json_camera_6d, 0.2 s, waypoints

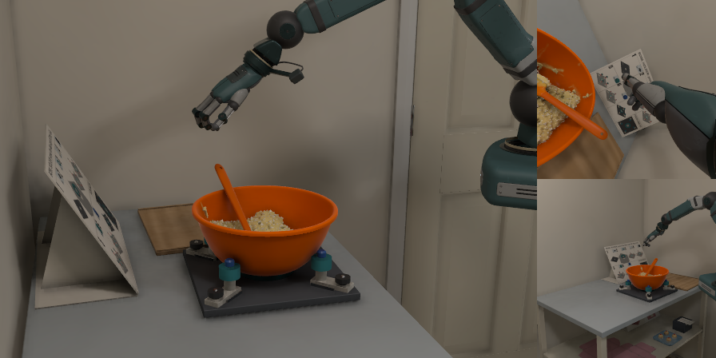R -88 -104 1476, -14 83 54, -88 14 -45, 0, tips 65 96 79, 23 82 105, 5 86 112. Base. Camera 606, 0 -96 -28
{"arm": {"position": [-0.088, -0.104, 1.476], "rotation": [0.447, 0.534, -0.718, -0.884, 0.141, -0.445], "gripper": 0.000, "thumb": [0.065, 0.096, 0.079], "index": [0.023, 0.082, 0.105], "middle": [0.005, 0.086, 0.112]}, "base": [0.000, 0.000, 0.000]}

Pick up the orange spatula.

{"arm": {"position": [-0.087, -0.104, 1.475], "rotation": [0.450, 0.531, -0.718, -0.882, 0.140, -0.449], "gripper": 0.000, "thumb": [0.064, 0.096, 0.080], "index": [0.023, 0.081, 0.105], "middle": [0.005, 0.084, 0.111]}, "base": [0.000, 0.000, 0.001]}
